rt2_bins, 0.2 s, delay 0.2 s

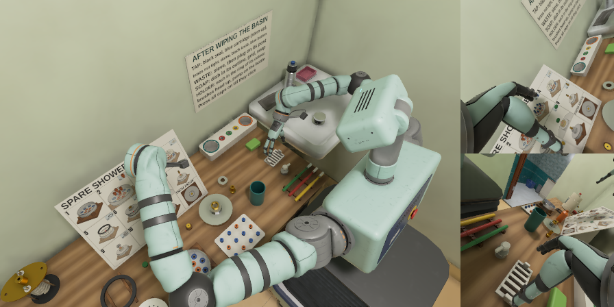R 447 -70 85, -17 -1 -98, -5 100 0, 81, tips 12 -10 103, 18 87 105, 3 90 105. L 520 382 314, 0 0 -100, -94 34 0, 81, tips 13 10 103, 18 -89 104, 3 -90 105. Base. Camera 50 517 968, 46 -39 -80, -69 -73 -4

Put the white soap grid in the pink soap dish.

0 128 128 124 128 129 129 0 128 128 128 128 128 128 128 128 128 128 128 128 128 128 128 0 128 128 128 128 128 128 128 128 128 128 128 128
